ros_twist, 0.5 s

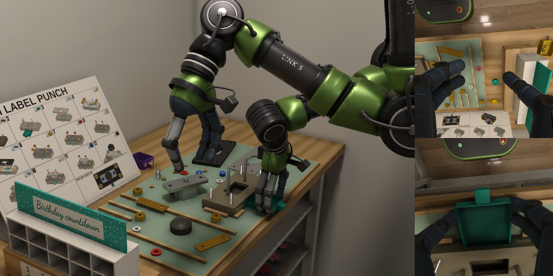R 315 -11 30, 0 2 -100, 0 100 2, 66, tips 0 -42 145, 12 42 146, -12 42 146. L 330 329 266, 0 0 -100, 17 98 0, 49, tips 0 34 145, 12 -33 147, -12 -33 147. Base. Camera -110 1019 630, 48 -80 -37, -85 -52 2

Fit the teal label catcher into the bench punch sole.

right_twist: {linear: {x: 0.042, y: 0.000, z: 0.000}, angular: {x: 0.00, y: 0.00, z: 0.00}}
right_gripper: {position: 0.051}
right_thumb: {thumb_x: 0.000, thumb_y: 0.000, thumb_z: 0.000}
right_index: {index_x: 0.000, index_y: 0.000, index_z: 0.000}
right_middle: {middle_x: 0.000, middle_y: 0.000, middle_z: 0.000}
left_twist: {linear: {x: 0.000, y: 0.000, z: 0.000}, angular: {x: 0.00, y: 0.00, z: 0.00}}
left_gripper: {position: 0.050}
left_thumb: {thumb_x: 0.000, thumb_y: 0.000, thumb_z: 0.000}
left_index: {index_x: 0.000, index_y: 0.000, index_z: 0.000}
left_middle: {middle_x: 0.000, middle_y: 0.000, middle_z: 0.000}
cmd_vel: {linear: {x: 0.000, y: 0.000}, angular: {z: 0.000}}
